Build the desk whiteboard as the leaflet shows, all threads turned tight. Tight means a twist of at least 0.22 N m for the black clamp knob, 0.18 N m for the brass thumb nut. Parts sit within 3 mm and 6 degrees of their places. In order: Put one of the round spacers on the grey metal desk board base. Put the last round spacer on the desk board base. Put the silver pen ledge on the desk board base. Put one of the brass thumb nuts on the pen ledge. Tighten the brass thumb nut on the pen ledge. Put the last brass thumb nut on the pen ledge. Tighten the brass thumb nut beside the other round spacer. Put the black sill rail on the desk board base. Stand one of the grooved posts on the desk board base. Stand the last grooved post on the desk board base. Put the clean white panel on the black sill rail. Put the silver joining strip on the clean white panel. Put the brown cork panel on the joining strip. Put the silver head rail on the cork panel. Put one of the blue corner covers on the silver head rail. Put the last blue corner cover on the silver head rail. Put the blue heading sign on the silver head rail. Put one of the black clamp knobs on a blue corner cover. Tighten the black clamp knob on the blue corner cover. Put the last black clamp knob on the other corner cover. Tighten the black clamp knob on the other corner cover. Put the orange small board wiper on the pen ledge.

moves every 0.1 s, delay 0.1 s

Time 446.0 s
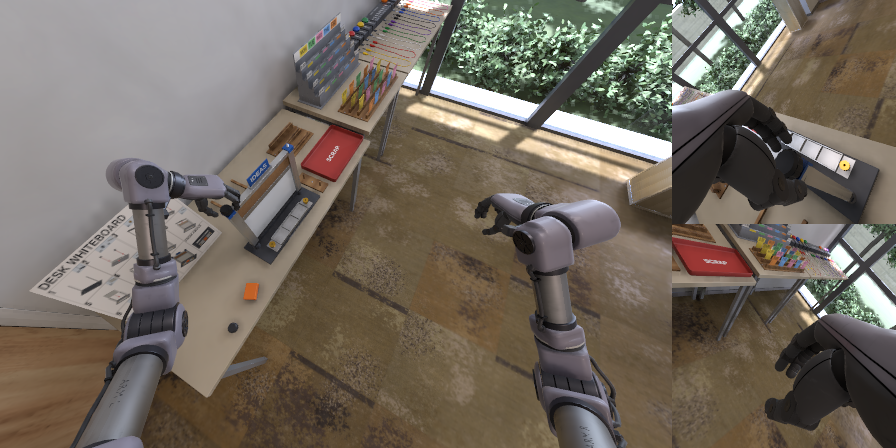C563 R601636318500600500499500600033t515523624i523570625m505571625r489540566l473537559e611632226 L419643333500600501412500453044t517484625i523424625m505426625r489460565l473463559e409630252 E500563

hold
L500498500t499499500
L500491500
L500483500t500502500i500498500m500498500
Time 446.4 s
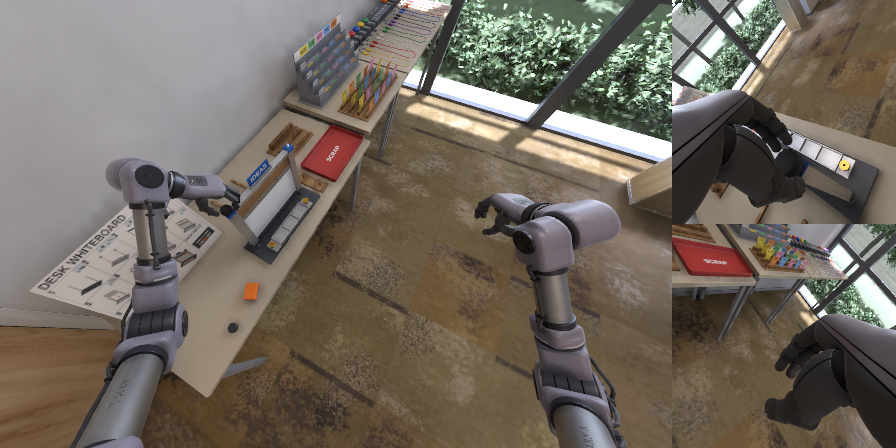C563 R601636318500600500499500600033t515523624i523570625m505571625r489540566l473537559e611632226 L419643333500600500412500453040t515481625i523426625m505426625r489460566l473463559e409629253 E500563

L499474500t500505500i501494500m500495500
L500470500
L500475500
L500482499i500499500
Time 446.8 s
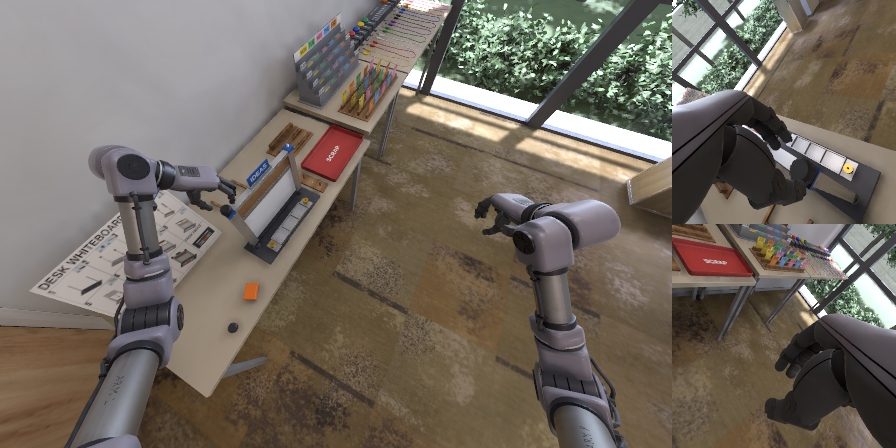C563 R601636318500600500499500600033t515523624i523570625m505571625r489540566l473537559e611632226 L419633333500600500412500453048t515484625i523422625m505422625r489460566l473463559e407626256 E500563

L499488494499498500500
L498495489500495500500
L497511480500491500500
L497527472500488500500
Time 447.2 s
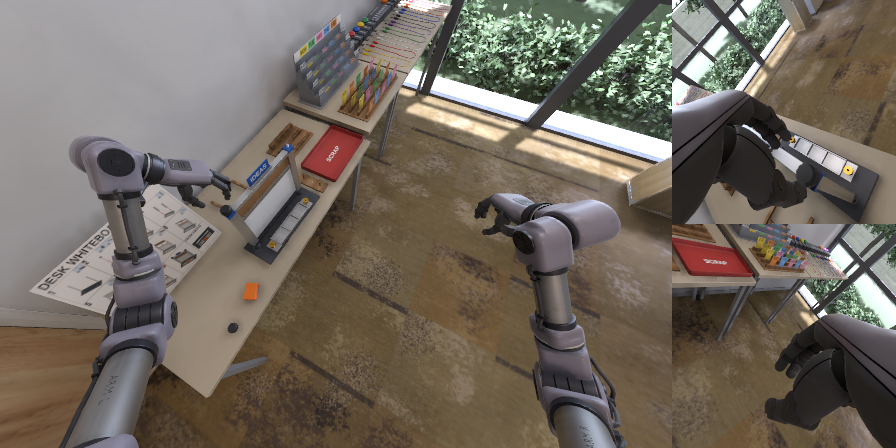C563 R601636318500600500499500600033t515523624i523570625m505571625r489540566l473537559e611632226 L419627330500600500414500450050t515485625i523421625m505421625r489460566l473463559e405625255 E500563

L496536466500486499500
L495538464500485499500
L495540463500485500500
L496540463500485500500
